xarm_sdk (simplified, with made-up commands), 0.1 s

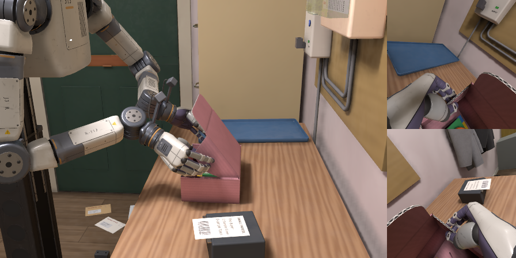R 492 -111 895, 78 39 -49, 39 -91 -12, 1, tips 14 41 124, 23 58 127, 4 57 126, -13 54 122, -27 49 109. L 493 114 893, 77 -41 -50, -40 -91 12, 1, tips 16 -40 123, 22 -57 127, 4 -56 127, -12 -51 121, -27 -50 109. Base. Camera 569 -1084 1331, -11 94 -34, 99 10 -2
right.set_servo_cartesian([491.7, -111.4, 894.8, -166.8, -59.6, 11.6])
right.set_gripper_position(10)
right.move_thumb(14.4, 41.5, 123.5)
right.move_index(23.3, 57.8, 127.2)
right.move_middle(3.8, 57.3, 126.5)
right.move_ring(-13.0, 54.4, 122.3)
right.move_little(-27.0, 49.3, 109.3)
left.set_servo_cartesian([492.9, 114.0, 892.6, 166.3, -59.2, -12.1])
left.set_gripper_position(9)
left.move_thumb(15.7, -40.4, 123.1)
left.move_index(22.4, -57.0, 126.7)
left.move_middle(4.2, -55.9, 126.6)
left.move_ring(-11.8, -51.4, 120.7)
left.move_little(-27.3, -49.7, 109.2)
base.move(0.0, 0.0, 0.0)

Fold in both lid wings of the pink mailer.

right.set_servo_cartesian([493.2, -106.5, 885.6, -164.8, -57.6, 11.2])
right.set_gripper_position(0)
right.move_thumb(17.6, 58.2, 117.8)
right.move_index(20.3, 41.1, 121.2)
right.move_middle(4.2, 49.9, 123.3)
right.move_ring(-12.4, 50.5, 120.7)
right.move_little(-27.1, 49.3, 109.3)
left.set_servo_cartesian([494.2, 109.8, 887.2, 164.8, -58.0, -11.9])
left.set_gripper_position(0)
left.move_thumb(17.6, -55.0, 118.2)
left.move_index(20.5, -44.1, 122.1)
left.move_middle(3.9, -48.7, 122.8)
left.move_ring(-11.8, -51.2, 120.6)
left.move_little(-27.1, -49.4, 109.0)
base.move(-0.2, -0.1, 0.0)
